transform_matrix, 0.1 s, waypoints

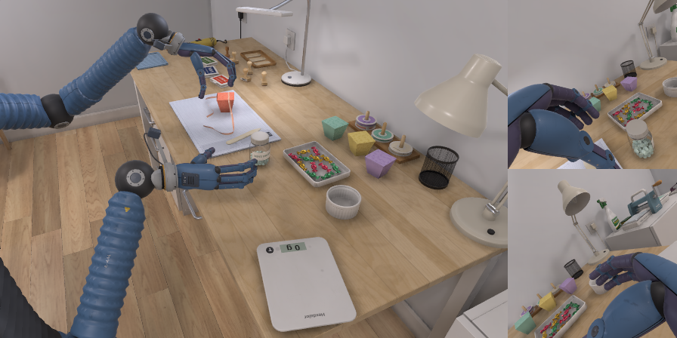R 818 -45 154, 85 48 -20, 50 -86 6, 115, tips 15 -24 140, 23 106 142, 6 107 142, -11 108 137. L 874 209 223, 19 -44 -88, -95 14 -28, 77, tips 15 5 142, 23 -87 142, 6 -88 142, -10 -89 137. Camera 556 -746 680, 34 73 -60, 91 -42 0
right matrix: 0.145 0.504 0.852 0.818 0.155 -0.861 0.483 -0.045 0.977 0.062 -0.203 0.154; gripper: 0.115; thumb: 0.015 -0.024 0.140; index: 0.023 0.106 0.142; middle: 0.006 0.107 0.142; ring: -0.011 0.108 0.137
left matrix: -0.245 -0.950 0.191 0.874 -0.885 0.139 -0.445 0.209 0.396 -0.278 -0.875 0.223; gripper: 0.077; thumb: 0.015 0.005 0.142; index: 0.023 -0.087 0.142; middle: 0.006 -0.088 0.142; ring: -0.010 -0.089 0.137

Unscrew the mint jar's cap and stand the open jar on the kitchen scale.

right matrix: 0.153 0.508 0.847 0.874 0.147 -0.860 0.489 0.044 0.977 0.050 -0.206 0.092; thumb: 0.015 -0.023 0.141; index: 0.023 0.107 0.142; ring: -0.011 0.107 0.137
left matrix: -0.494 -0.868 0.042 0.923 -0.861 0.483 -0.159 0.157 0.118 -0.115 -0.986 0.206; thumb: 0.015 0.006 0.141; index: 0.023 -0.088 0.142; middle: 0.006 -0.089 0.142
